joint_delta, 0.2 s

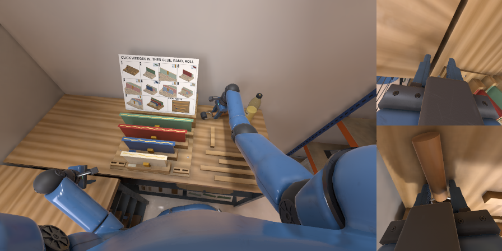R joints 12 46 43 16 -88 74, 689 -285 6, 8 26 -96, -99 -4 -10, 40. L joints 44 -5 128 14 -107 52, 366 419 50, 34 0 -94, 94 0 34, 36. Torso joints 635. Base. Camera 103 -11 739, 58 -9 -81, -15 -99 0

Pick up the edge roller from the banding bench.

R500496509500498500466 B500500500
